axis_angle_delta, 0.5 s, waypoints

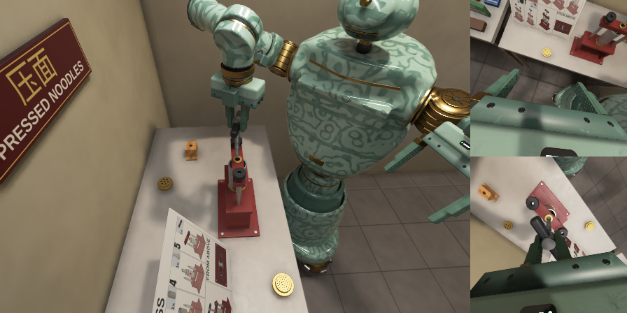R 455 -130 374, 0 0 -100, -24 97 0, 24. L 388 249 378, 44 -30 -85, -62 -78 -5, 110. Base. Camera 806 177 734, -52 -47 -71, -67 74 0

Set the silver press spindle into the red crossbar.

right position: -0.2 0.0 -1.7; rotation: 0.16 -0.99 -0.04 0.4; gripper: 1.6
left position: 0.0 0.0 0.0
base: 0.0 0.0 0.0
